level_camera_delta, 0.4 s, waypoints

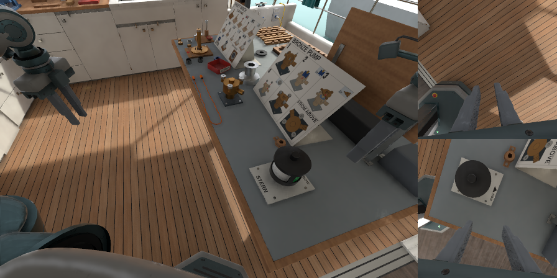R 355 327 247, 0 100 1, 87 0 50, 60. L -423 390 427, 1 100 0, 14 0 99, 29. Base. Camera 579, 0 76 65, 100 0 0

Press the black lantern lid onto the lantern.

R514494492499500500500 L500501500500499500500 B500500500
